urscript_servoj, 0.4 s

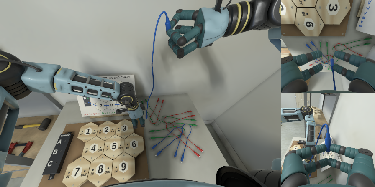R joints 95 72 -59 120 135 -51 51, 415 -98 579, 29 91 -30, 93 -20 30, 5, tips 19 -10 107, 19 11 108, -19 5 107, -19 -5 107. L joints 110 18 -118 112 -79 50 86, 373 -27 192, 0 -24 -97, 100 0 0, 24, tips 19 20 109, 19 -20 109, -19 -20 109, -19 20 109. Torso joints 773. Base. Head -5 48. Camera 132 -9 671, 67 -6 -74, -9 -100 0
servoj([1.6620, 1.2596, -1.0216, 2.0894, 2.3475, -0.8894, 0.8895]) # right
rq_move(244) # right
set_thumb([0.019, -0.010, 0.107]) # right
set_index([0.019, 0.011, 0.108]) # right
set_middle([-0.019, 0.005, 0.107]) # right
set_ring([-0.019, -0.005, 0.107]) # right
servoj([1.9111, 0.3223, -2.0627, 1.9572, -1.3712, 0.8673, 1.5037]) # left
rq_move(201) # left
set_thumb([0.019, 0.020, 0.109]) # left
set_index([0.019, -0.020, 0.109]) # left
set_middle([-0.019, -0.020, 0.109]) # left
set_ring([-0.019, 0.020, 0.109]) # left
set_torso([0.773])
set_base([0.000, 0.000, 0.0000])
set_head([-0.0868, 0.8370])

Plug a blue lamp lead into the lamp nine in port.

servoj([1.6619, 1.2605, -1.0211, 2.0899, 2.3485, -0.8895, 0.8891]) # right
rq_move(255) # right
set_thumb([0.019, -0.004, 0.103]) # right
set_index([0.019, 0.001, 0.100]) # right
set_middle([-0.019, -0.004, 0.099]) # right
set_ring([-0.019, 0.004, 0.099]) # right
servoj([1.8862, 0.3446, -2.0667, 1.9276, -1.3675, 0.8544, 1.4524]) # left
rq_move(202) # left
set_base([0.000, 0.000, -0.0001])
